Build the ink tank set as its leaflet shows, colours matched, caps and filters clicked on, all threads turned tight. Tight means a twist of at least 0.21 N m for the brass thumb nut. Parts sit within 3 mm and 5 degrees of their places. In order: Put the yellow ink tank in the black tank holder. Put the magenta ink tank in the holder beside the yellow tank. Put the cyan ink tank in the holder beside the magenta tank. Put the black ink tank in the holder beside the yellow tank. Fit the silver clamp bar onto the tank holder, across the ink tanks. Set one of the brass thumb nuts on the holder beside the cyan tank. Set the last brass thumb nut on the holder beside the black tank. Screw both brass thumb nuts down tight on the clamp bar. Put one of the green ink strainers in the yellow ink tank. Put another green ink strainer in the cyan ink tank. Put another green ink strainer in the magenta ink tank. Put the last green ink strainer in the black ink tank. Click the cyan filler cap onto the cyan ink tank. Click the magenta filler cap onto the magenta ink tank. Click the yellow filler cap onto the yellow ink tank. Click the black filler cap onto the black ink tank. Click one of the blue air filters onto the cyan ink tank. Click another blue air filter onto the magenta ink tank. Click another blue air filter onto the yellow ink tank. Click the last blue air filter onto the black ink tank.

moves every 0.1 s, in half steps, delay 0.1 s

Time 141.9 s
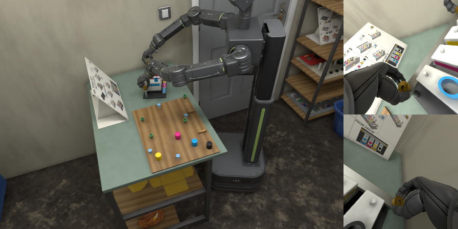C543 R439757663500600500401500516021t513523604i520555605m505558605r491535547l482535543e529683680 L438757591500600500595500470021t514479605i520445605m505445605r492464547l482465543e498691522

L503498497500516500500
hold
hold
R504498499
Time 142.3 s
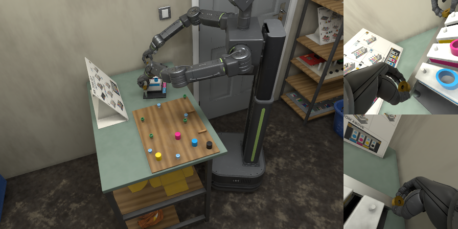C543 R439757663500600500403500525021t513523604i520555605m505558605r491535547l482535543e528683679 L439757591500600500592500461021t514478604i520445605m505444605r492464547l482465543e498691520

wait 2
R504496499500522500500 L502498496500522500500e501494494
R504498499500544500500 L502498496500544500500
R503498497500564500500 L502498496500564500500
R503498497500570500500t500520493i498488496r500501500l500501500 L502498496500570500500
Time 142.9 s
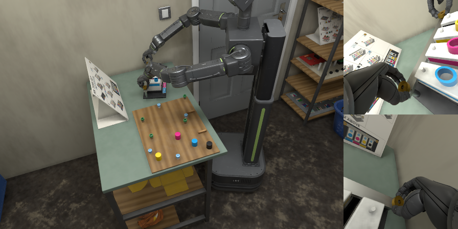C543 R439757663500600500405500533021t514523604i520555605m505558605r491535547l482535543e528683678 L439757591500600499588499453021t514478604i520445605m505444605r492464547l482465543e498690519

R503496497500562500500e471502462 L502498496501562502500t498478493
R503496497500548500500 L502498496503548500500
R504496499502530499500 L502498496503530500500
hold
